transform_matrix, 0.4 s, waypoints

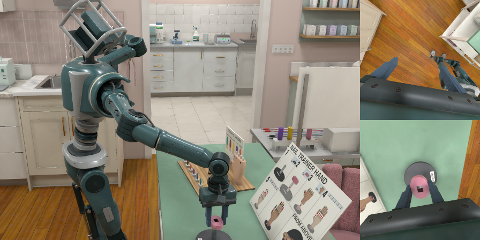R 204 -738 104, 0 1 -100, -96 28 0, 41. L 294 494 376, 0 0 -100, 0 -100 0, 110. Base. Camera -385 -1530 801, 46 82 -33, 87 -49 1
right matrix: -0.282 -0.959 -0.002 0.204 -0.959 0.282 0.008 -0.738 -0.007 0.004 -1.000 0.104; gripper: 0.041
left matrix: 1.000 -0.001 0.000 0.294 -0.001 -1.000 0.001 0.494 0.000 -0.001 -1.000 0.376; gripper: 0.110
base: 0.000 0.000 0.000

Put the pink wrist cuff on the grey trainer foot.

right matrix: -0.282 -0.960 -0.001 0.208 -0.959 0.282 0.008 -0.723 -0.008 0.003 -1.000 0.082; gripper: 0.031
